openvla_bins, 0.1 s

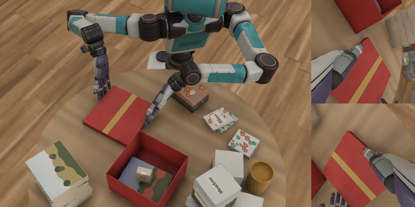R -162 -68 1419, 72 67 -16, -45 63 63, 28, tips 55 104 74, 27 141 92, 5 154 92, -18 145 88, -40 122 79. L -62 -17 1395, -97 -5 22, 2 -99 -14, 28, tips 56 -104 75, 27 -141 91, 5 -152 95, -17 -144 89, -39 -122 78. Camera 1204, 1 -60 -80

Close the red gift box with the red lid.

128 125 126 128 128 128 74 128 128 128 128 128 128 128 128 128 128 128 129 128 128 128 127 125 126 128 128 128 73 128 128 128 128 128 128 128 127 127 128 128 128 128 128 128
